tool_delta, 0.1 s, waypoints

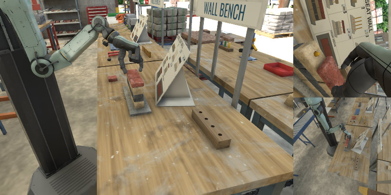R -79 330 873, 13 82 -56, 97 0 24, 36, tips 20 18 149, 20 92 150, 8 54 76, -13 52 67. Base. Camera 1359, -2 49 87, 100 4 0

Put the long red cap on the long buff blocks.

R503494478495498492511t500492500i500509500m500499507r500497507 B500500501
